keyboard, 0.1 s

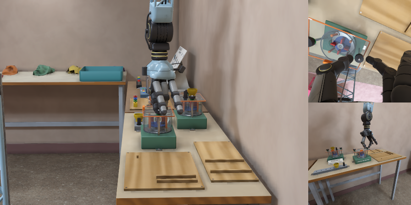R 20 335 1561, 0 100 -1, 35 0 -94, 36, tips 0 -31 176, 30 122 159, 0 29 178, -30 124 157. Camera 484, 0 20 98, 100 0 0

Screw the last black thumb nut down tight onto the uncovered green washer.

> d1 s1
